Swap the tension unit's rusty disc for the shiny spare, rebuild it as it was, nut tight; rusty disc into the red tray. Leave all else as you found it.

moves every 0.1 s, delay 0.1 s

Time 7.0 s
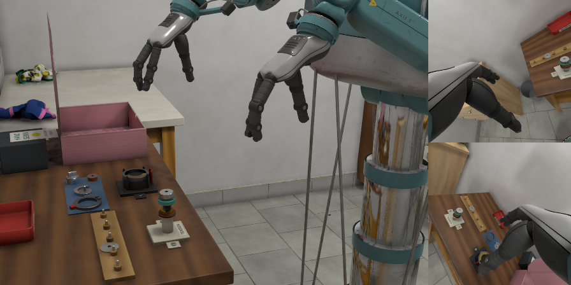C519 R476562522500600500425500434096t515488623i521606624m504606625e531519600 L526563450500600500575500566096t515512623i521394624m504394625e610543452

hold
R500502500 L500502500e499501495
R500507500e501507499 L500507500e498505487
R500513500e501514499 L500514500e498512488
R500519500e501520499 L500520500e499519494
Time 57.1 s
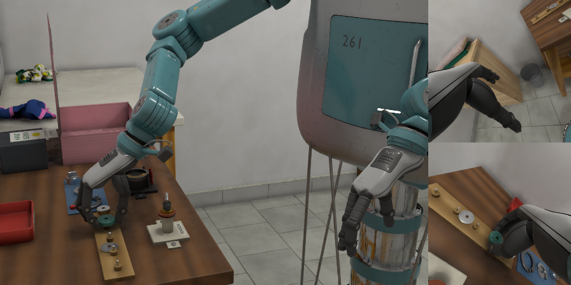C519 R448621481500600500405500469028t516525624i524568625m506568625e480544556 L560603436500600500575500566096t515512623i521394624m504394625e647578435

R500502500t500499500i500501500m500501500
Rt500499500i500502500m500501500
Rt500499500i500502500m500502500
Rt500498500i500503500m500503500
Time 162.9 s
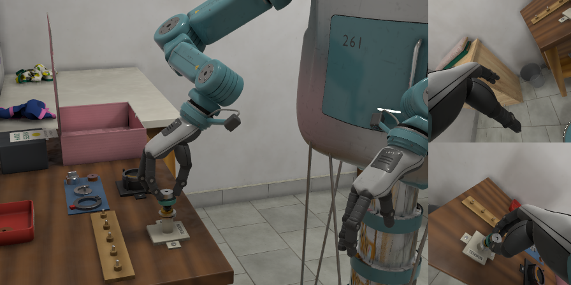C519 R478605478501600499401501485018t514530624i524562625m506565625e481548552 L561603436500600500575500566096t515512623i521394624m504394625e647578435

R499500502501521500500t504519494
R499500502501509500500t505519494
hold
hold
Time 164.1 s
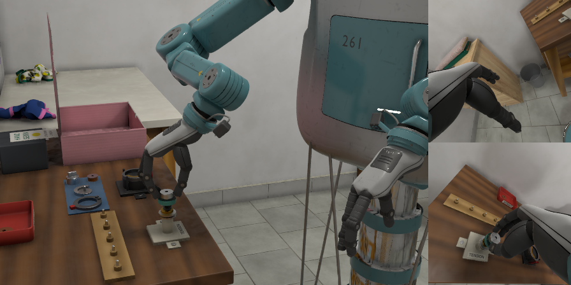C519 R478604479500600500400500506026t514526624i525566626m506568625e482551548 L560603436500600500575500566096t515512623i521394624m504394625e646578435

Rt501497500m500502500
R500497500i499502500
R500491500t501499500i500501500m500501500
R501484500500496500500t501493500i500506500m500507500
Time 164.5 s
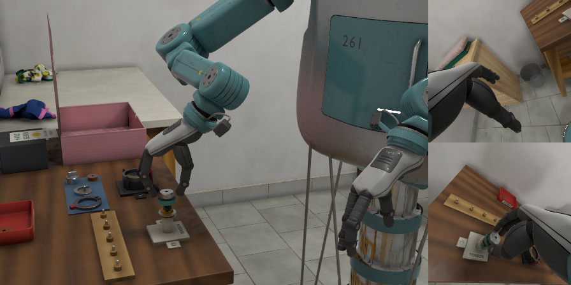C519 R478603479500600500400500506032t514523624i524571625m506570625e482550548 L560603436500600500575500566096t515512623i521394624m504394625e646578435

R503479501500490500500t501488500i500512500m500512500
R510475503500483500500t500487500i500512500m500513500
R519472506500476500500
R524474508500472499500
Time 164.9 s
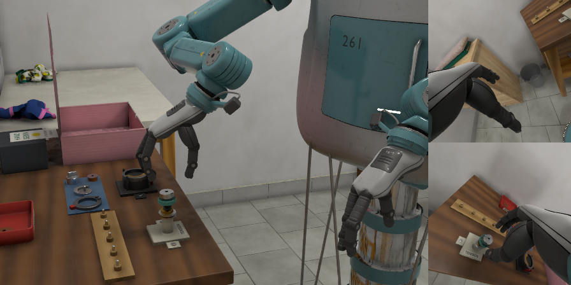C519 R482593480499600500402499482057t515511624i524583625m506583625e479545553 L560603436500600500575500566096t515512623i521394624m504394625e646578435

R525478508500471499500
R521484507500473499500e496480521
R516489505500476500500
R509493503500483500500
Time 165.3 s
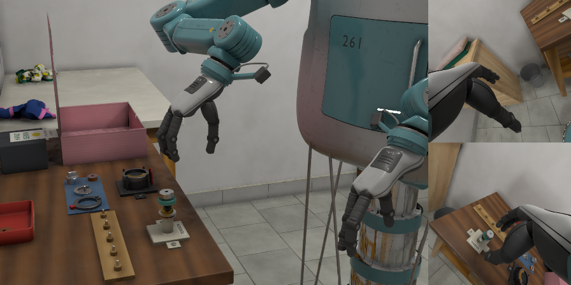C519 R491585483500600500416500446060t515509624i524584625m506584625e478537562 L560603436500600500575500566096t515512623i521394624m504394625e647578435

hold
hold
hold
R500500500
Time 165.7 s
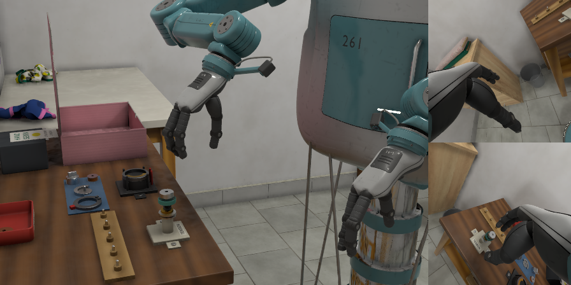C519 R492584484500600500420500440060t515509624i524584625m506584625e478536564 L560603436500600500575500566096t515512623i521394624m504394625e646578435

hold
hold
hold
hold
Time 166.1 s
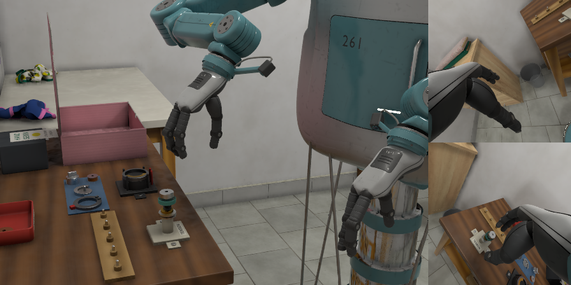C519 R492584484500600500420500440060t515509624i524584625m506584625e478536564 L560603436500600500575500566096t515512623i521394624m504394625e646578435

hold
hold
hold
hold
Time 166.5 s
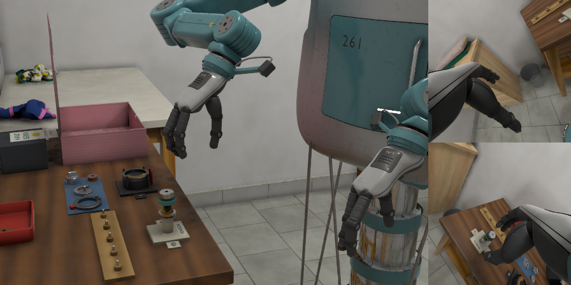C519 R492584484500600500420500440060t515509624i524584625m506584625e478536564 L560603436500600500575500566096t515512623i521394624m504394625e646578435

done
